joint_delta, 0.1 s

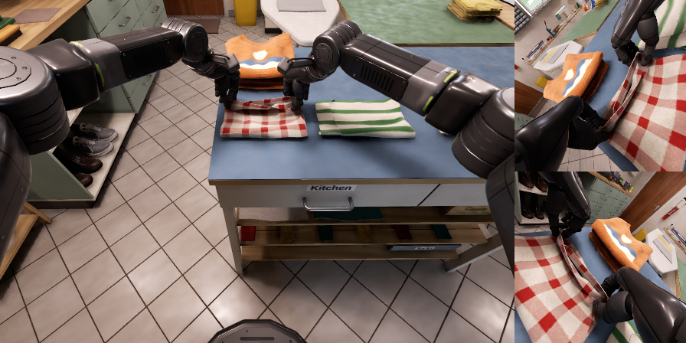R joints 93 22 -88 60 78 -57 18, 684 -100 889, -5 -2 -100, 91 41 -5, 0, tips 17 43 122, 21 58 126, 4 57 125, -13 52 122, -28 54 109. L joints 103 14 -111 49 109 -46 -1, 699 77 889, -4 2 -100, -84 54 5, 0, tips 15 -38 125, 21 -52 126, 4 -51 126, -13 -47 121, -28 -49 110. Torso joints 228. Base. Head 0 46. Camera 126 0 1308, 62 0 -79, 0 -100 0

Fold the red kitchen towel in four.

R499494502483503500489500t499502499i500495498m500500500r500503500l500503500 L493491505476503493485501t501489496i500506498m500501498r500496501l499496500 B500500500
